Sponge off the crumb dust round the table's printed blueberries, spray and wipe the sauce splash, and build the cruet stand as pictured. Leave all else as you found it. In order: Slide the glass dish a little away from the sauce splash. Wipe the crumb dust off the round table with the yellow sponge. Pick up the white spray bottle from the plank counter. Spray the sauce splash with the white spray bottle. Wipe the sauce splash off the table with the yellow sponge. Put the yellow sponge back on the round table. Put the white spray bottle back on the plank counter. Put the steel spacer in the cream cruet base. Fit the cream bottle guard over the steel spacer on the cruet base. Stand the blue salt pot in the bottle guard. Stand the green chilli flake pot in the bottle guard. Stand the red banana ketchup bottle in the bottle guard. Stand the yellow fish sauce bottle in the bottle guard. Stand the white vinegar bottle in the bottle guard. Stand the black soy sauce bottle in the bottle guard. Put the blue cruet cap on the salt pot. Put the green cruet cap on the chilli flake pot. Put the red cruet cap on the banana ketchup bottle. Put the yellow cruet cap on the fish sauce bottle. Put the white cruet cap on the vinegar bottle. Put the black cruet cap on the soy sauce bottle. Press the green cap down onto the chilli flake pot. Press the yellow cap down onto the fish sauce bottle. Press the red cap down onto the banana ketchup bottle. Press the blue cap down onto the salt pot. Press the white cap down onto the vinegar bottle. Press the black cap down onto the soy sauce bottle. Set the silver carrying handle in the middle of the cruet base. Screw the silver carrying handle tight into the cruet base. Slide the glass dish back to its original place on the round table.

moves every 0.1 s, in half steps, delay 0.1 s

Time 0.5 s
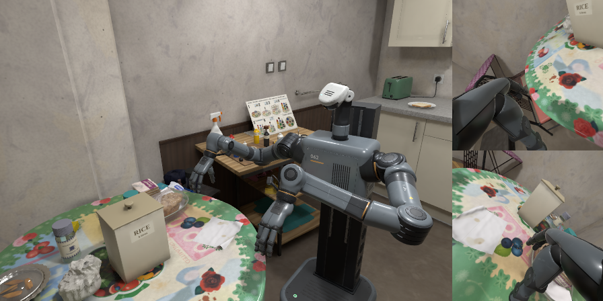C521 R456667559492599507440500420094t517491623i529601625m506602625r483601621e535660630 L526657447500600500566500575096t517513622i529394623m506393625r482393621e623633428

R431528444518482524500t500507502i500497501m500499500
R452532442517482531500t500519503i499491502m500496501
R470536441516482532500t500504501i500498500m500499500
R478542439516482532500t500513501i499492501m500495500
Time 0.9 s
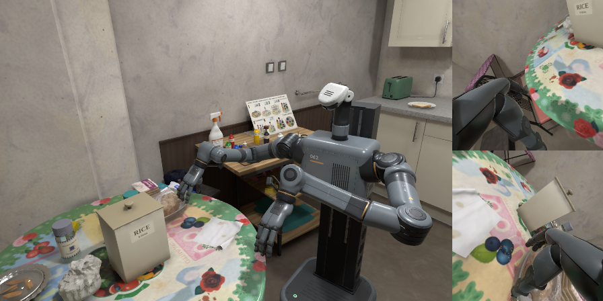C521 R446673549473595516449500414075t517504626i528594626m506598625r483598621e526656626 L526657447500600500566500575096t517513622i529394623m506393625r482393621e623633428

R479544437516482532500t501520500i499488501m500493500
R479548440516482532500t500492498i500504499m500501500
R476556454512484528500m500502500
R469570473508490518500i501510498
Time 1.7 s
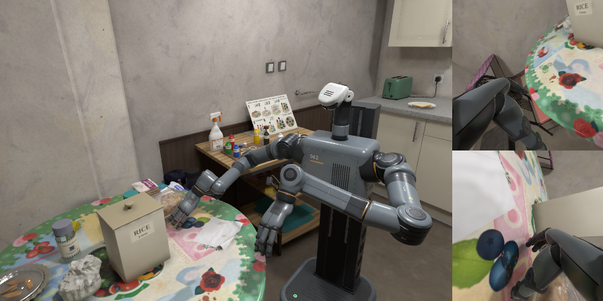C521 R434695537447582523461501408085t517496624i528598625m506597625r483598621e522660620 L526658447500600500566500575096t517513622i529394623m506393625r482393621e623633428

hold
hold
R499500502
R483500509
R468500516
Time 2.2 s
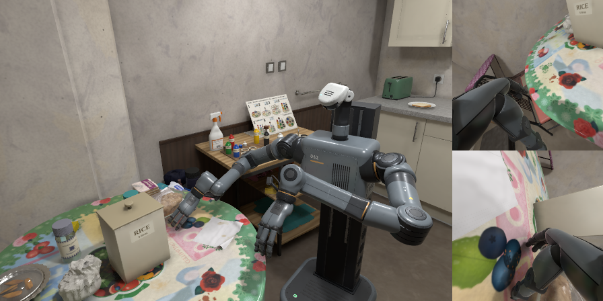C521 R433695537447582523461500408085t517496624i528598625m506597625r483598621e521660620 L526657447500600500566500575096t517513622i529394623m506393625r482393621e623633428

R459500518
R457500519
R463496516i500499500
R474492513t494501500
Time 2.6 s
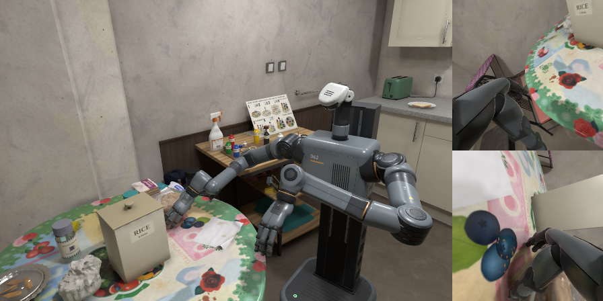C521 R426695540448582522461500408086t523495624i528598625m506597625r483598621e519658618 L526657447500600500566500575096t517513622i529394623m506393625r482393621e623633428

R499480502t492501500
R524464491t491501500
R537442484t491500500
R535430483
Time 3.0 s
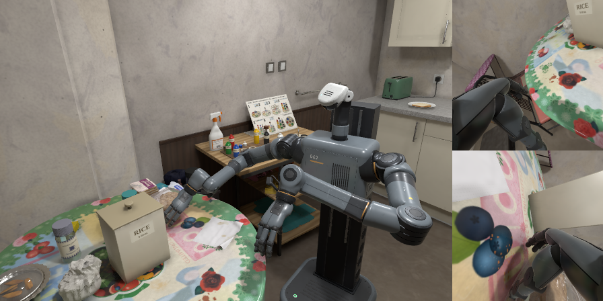C521 R428690540447582522461500408084t516496624i528597625m506597625r483598621e519656620 L526657447500600500566500575096t517513622i529394623m506393625r482393621e623633428

R527436485t501500500
R518452492500500500500t504500500
R509474496
hold
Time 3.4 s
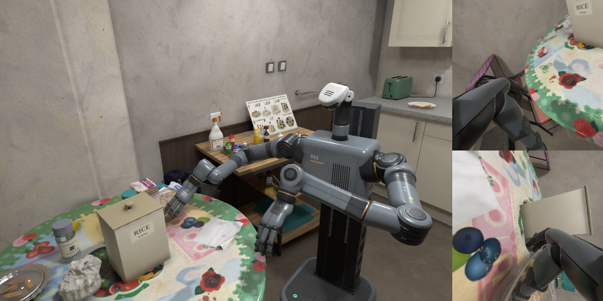C521 R434678537447582522461500408085t516496624i528597625m506597625r483598621e518653621 L526657447500600500566500575096t517513622i529394623m506393625r482393621e623633428

hold
hold
R494526503
R486554508
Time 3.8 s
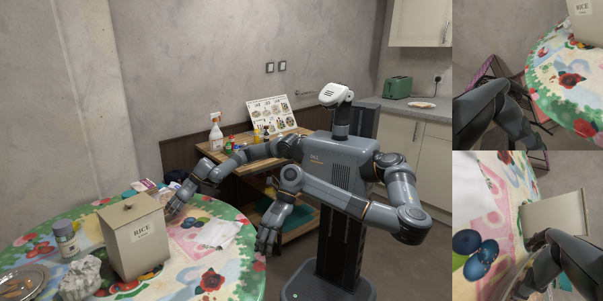C521 R433681538447582522461500408085t517496624i528597625m506597625r483598621e518654621 L526657447500600500566500575096t517513622i529394623m506393625r482393621e623633428

R481570510
R479568509
R478552510
R474532513
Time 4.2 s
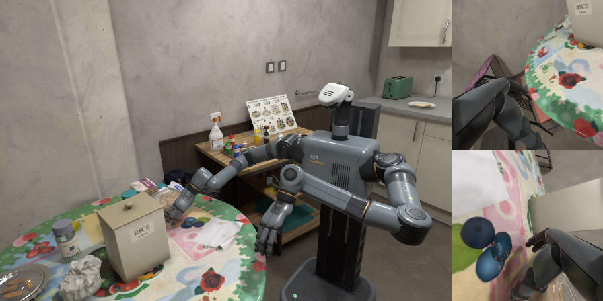C521 R428694540447582522461500408085t517496624i528597625m506597625r483598621e520658619 L526658447500600500566500575096t517513622i529394623m506393625r482393621e623633428

R469516514
R465504517
R462500517
R461500519t494501500
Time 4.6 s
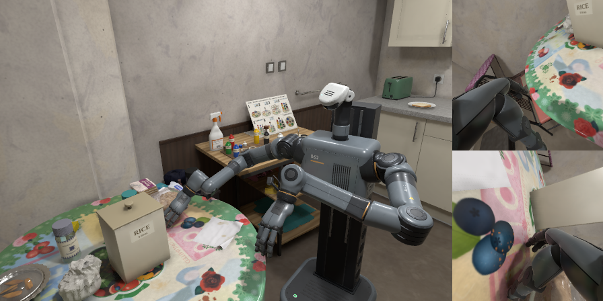C521 R423695541447582522461500408086t522494624i528597625m506597625r483598621e518658618 L527657447500600500566500576096t517513622i529394623m506393625r482393621e623633428

R469500517t492502500
R483500513t491502500 L496500502
Rt491503500
Rt490502499
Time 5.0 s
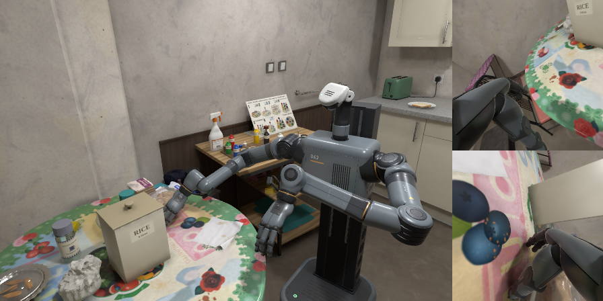C521 R420695543447582521461499408086t520495624i528598624m506597625r483599621e517657618 L526657447500600500566500575096t517513622i529394623m506393625r482393621e623633428

R494498503
R495498501t491502499 L500500500
Ri500499501
Rr500499500
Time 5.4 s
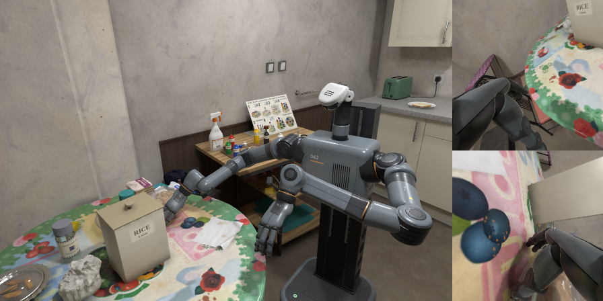C521 R419695544447582522461499408084t516497623i528598625m506597625r483598621e517657618 L526657447500600500566500575096t517513622i529394623m506393625r482393621e623633428

Rt493501500
Ri500498500
hold
R505496499t496500499 L506494494502502501500
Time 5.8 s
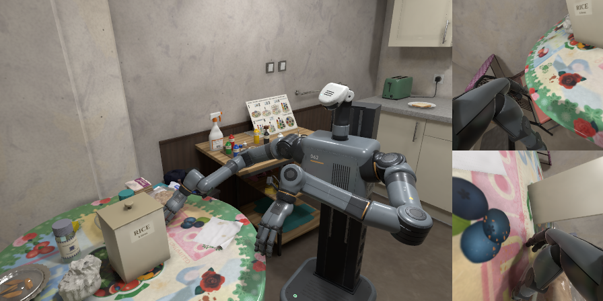C521 R419695544447582522461499408084t514497624i528597625m506597625r483598621e517657617 L526657447500600500566500575096t517513622i529394623m506393625r482393621e623633428

R527486490 L526476478512512503500
R544468479 L548458461522520506500
R550440478t504499501i500501500 L566446446522526510500
R544416479500500500500t505499501 L572440440514530515500
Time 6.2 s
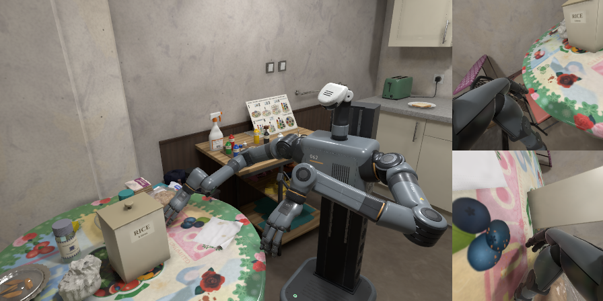C521 R426689540447582522461500408084t512496623i528596625m506597625r483598621e518656620 L534650440497599512575494566096t517513622i529394623m506393625r482393621e637633425

R543406481498500496500t505499501 L574440439504530516500
R543400481495500493500 L578442441498528515500
R549400480488500489500 L582446441489526515500
R551400479484498484500 L584450442485524514500e603476522
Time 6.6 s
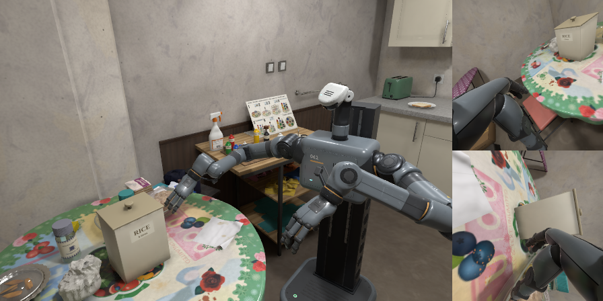C521 R436668536450585518462497408085t516495624i528597625m506597625r483598621e517650622 L551637427488598513587504548096t517513622i529394623m506393625r482393621e661631426

R551402479483498481500 L587456446480522511500
R550402478483498481500 L588462447477518508500
R551402479482500483500 L591470446476514505500
R551404479482500483500 L593478447477510503500
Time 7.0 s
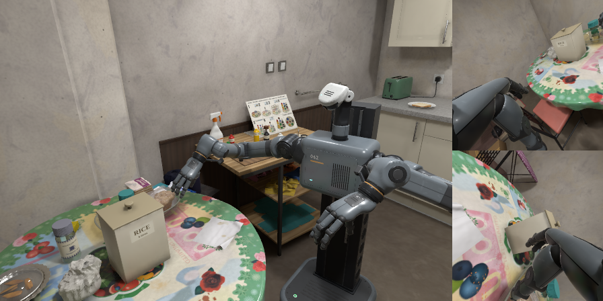C521 R448647531462592506462490408085t516495624i528597625m506597625r483598621e514647620 L570629415481598500592518534096t517513622i529394623m506393625r482393621e682625434

R552404477482498483500e477472484 L594488450481502501500e568512546
R552402477483498481500 L597502452487496499500
R551404479483500481500 L599518453497488498500
R550404478480500482500 L599530456504482498500
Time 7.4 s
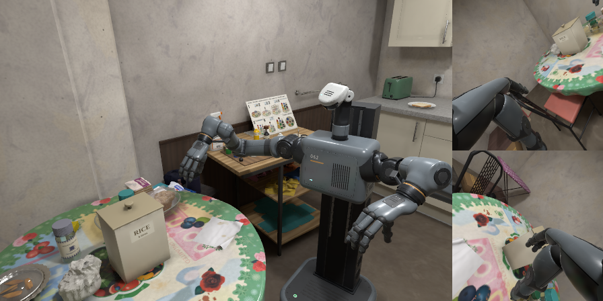C521 R461626526474596493462484409085t516495624i528597625m506597625r483598621e508640616 L590629404481598490592522534096t517513622i529394623m506393625r482393621e695633443

R549408480482498483500 L595532460506482497500
R545416482484498484500 L588532463505482496500
R536434486488500489500 L570526471505486496500
R524454491492500491500 L549520480504490498500
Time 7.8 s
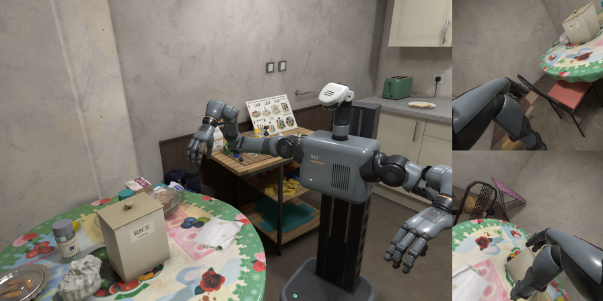C521 R471608522486597482460477411085t516495624i528597625m506597625r483598621e504633612 L610636396483598491587519546096t517513622i529394623m506393625r482393621e699644451

R510478494 L524510491
hold
R499502502
R499502502
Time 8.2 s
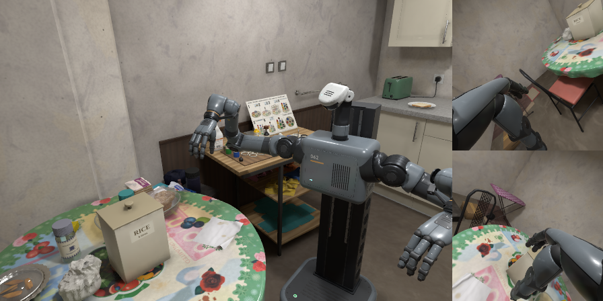C521 R472606521487597481460477411085t516495624i528597625m506597625r483598621e504631612 L612637395484598491586518547096t517513622i529394623m506393625r482393621e700646452

hold
L501500498
R500494500 L501494498
R500482500e502480504 L500482500e502478501
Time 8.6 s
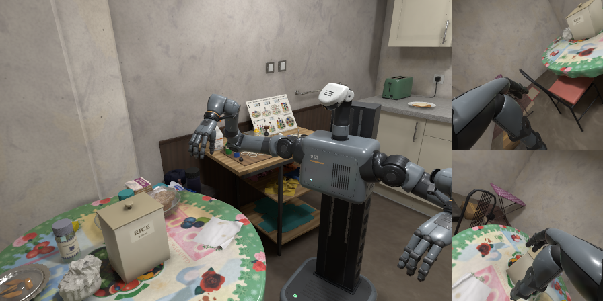C521 R472606521487597481460477411085t516495624i528597625m506597625r483598621e504631612 L612636395484598491586518547096t517513622i529394623m506393625r482393621e700646452

R500466500e502464504 L500466500e503460502
R502454501e501454503 L500454500e500452500
R502446501e500450500 L502446501e498450496
R500448500e500450500 L500448500e499452497
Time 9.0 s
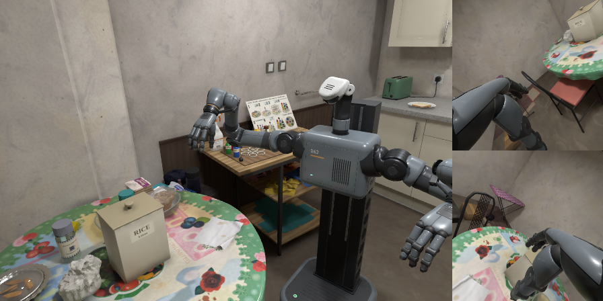C521 R472595521487597481460477411085t516495624i528597625m506597625r483598621e504621612 L612625395484598491586518547096t517513622i529394623m506393625r482393621e700636452

R498454499e500456500 L500454500e499456497
R500464500e500464500 L499464502e500462500
R500464500e502466501 L499464502e500462500
R500462500e502464501 L500464500e500462500
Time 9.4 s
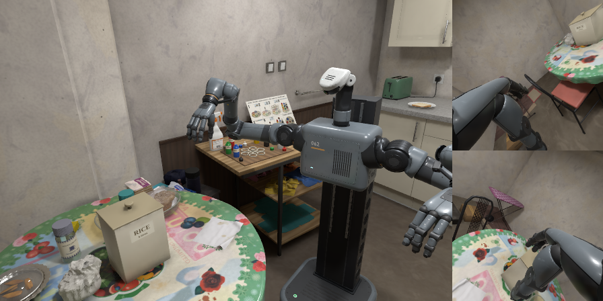C521 R472588521487597481460477411085t516495624i528597625m506597625r483598621e504612612 L612618395484598491586518547096t517513622i529394623m506393625r482393621e700627451

R500462500e500462500 L500462500e500462500
R500470500e502470501 L500468500e501466503
R500484500e503484502 L500484500e501478505
Re502494504 L500496500
